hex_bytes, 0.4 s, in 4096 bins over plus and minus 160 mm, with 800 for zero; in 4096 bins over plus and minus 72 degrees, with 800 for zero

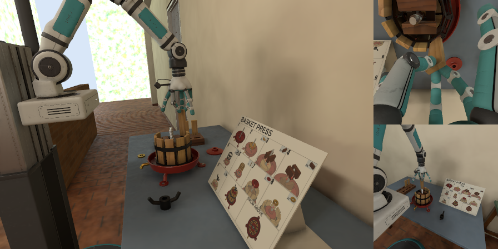R -38 199 1024, 0 100 -1, 66 1 75, 9, tips 0 -12 146, 90 -29 145, 7 10 145, -7 10 146, -89 -29 145. Base. Camera 470, -2 26 97, 100 7 0

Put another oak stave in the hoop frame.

8097FBA32800800800FFF800800800800800800800800800800800800800800800800800800
